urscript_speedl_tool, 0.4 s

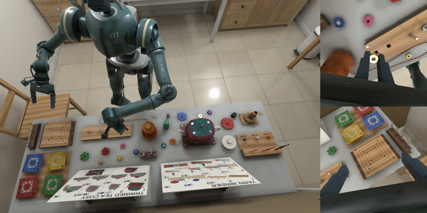R -680 823 430, -20 71 -68, -96 -1 27, 110. L -249 907 297, 0 100 0, -78 0 63, 16. Base. Camera 1052, -2 90 44, 100 2 0

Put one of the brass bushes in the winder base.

speedl(in_tool([0.000, 0.000, 0.000, 0.00, 0.00, 0.00]), a=5) # right
rq_move(0) # right
speedl(in_tool([0.042, 0.135, 0.074, 0.00, 0.02, 0.63]), a=5) # left
rq_move(254) # left
set_base([0.000, 0.000, 0.000])
